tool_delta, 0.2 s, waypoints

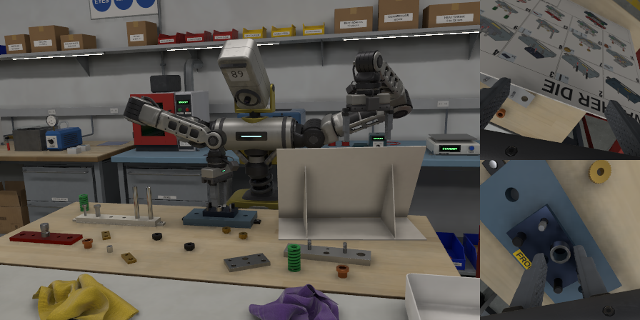R -85 394 1327, 0 100 0, -56 0 -83, 32. L 360 173 1184, 0 100 0, 100 0 8, 110. Base. Camera 467, -1 19 98, 100 4 0

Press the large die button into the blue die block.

R500500503500500500480 L500500500501500500500 B500500500
